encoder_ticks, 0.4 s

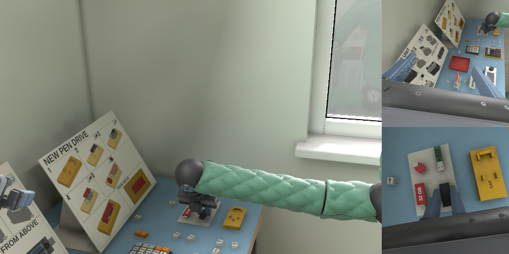R joints -8 23 9 103 -9 -99 -89, 520 -615 33, -9 -54 -84, -99 16 0, 19. L joints 33 24 -28 113 -107 73 -51, 748 6 440, 22 -84 -50, -93 -3 -35, 110. Torso joints 926. Camera 367 509 727, 15 -92 -35, -99 -15 -3
1952,2312,2153,3224,1946,918,1040,19,2425,2323,1732,3330,828,2877,1466,110,926

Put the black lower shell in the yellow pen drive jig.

1875,2315,2202,3292,1967,917,1031,11,2424,2323,1732,3331,828,2877,1466,110,927
